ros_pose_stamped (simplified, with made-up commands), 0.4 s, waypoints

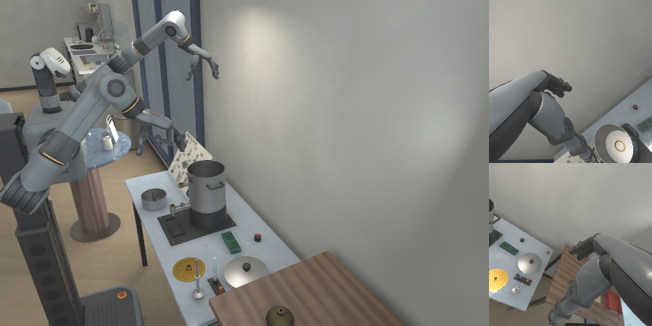R 370 -481 691, 0 0 -100, 100 0 0, 96, tips 17 -13 122, 29 106 124, 6 107 125, -13 40 67. L 630 -24 779, 0 0 -100, -100 0 0, 96, tips 17 13 122, 29 -106 123, 6 -107 125, -18 -107 121. Base. Camera 251 -1392 1115, 34 82 -46, 93 -38 2
right_pose: {position: {x: 0.3698, y: -0.4808, z: 0.6913}, orientation: {x: -0.707, y: -0.707, z: 0.000, w: 0.000}}
right_gripper: {position: 0.0960}
right_thumb: {thumb_x: 0.0168, thumb_y: -0.0130, thumb_z: 0.1218}
right_index: {index_x: 0.0291, index_y: 0.1059, index_z: 0.1235}
right_middle: {middle_x: 0.0056, middle_y: 0.1070, middle_z: 0.1246}
right_ring: {ring_x: -0.0131, ring_y: 0.0402, ring_z: 0.0671}
left_pose: {position: {x: 0.6301, y: -0.0241, z: 0.7794}, orientation: {x: 0.707, y: -0.707, z: 0.001, w: 0.000}}
left_gripper: {position: 0.0960}
left_thumb: {thumb_x: 0.0168, thumb_y: 0.0126, thumb_z: 0.1220}
left_index: {index_x: 0.0291, index_y: -0.1060, index_z: 0.1235}
left_middle: {middle_x: 0.0056, middle_y: -0.1069, middle_z: 0.1246}
left_ring: {ring_x: -0.0180, ring_y: -0.1070, ring_z: 0.1210}
base: {forward: 0.0000, left: 0.0000, turn_left: 0.000}

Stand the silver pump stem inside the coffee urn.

right_pose: {position: {x: 0.3733, y: -0.4787, z: 0.6842}, orientation: {x: -0.704, y: -0.710, z: 0.000, w: 0.001}}
right_thumb: {thumb_x: 0.0168, thumb_y: -0.0100, thumb_z: 0.1228}
right_index: {index_x: 0.0291, index_y: 0.1039, index_z: 0.1245}
right_middle: {middle_x: 0.0056, middle_y: 0.1040, middle_z: 0.1246}
right_ring: {ring_x: -0.0130, ring_y: 0.0403, ring_z: 0.0677}
left_pose: {position: {x: 0.6301, y: -0.0244, z: 0.7800}, orientation: {x: 0.707, y: -0.707, z: 0.001, w: 0.001}}
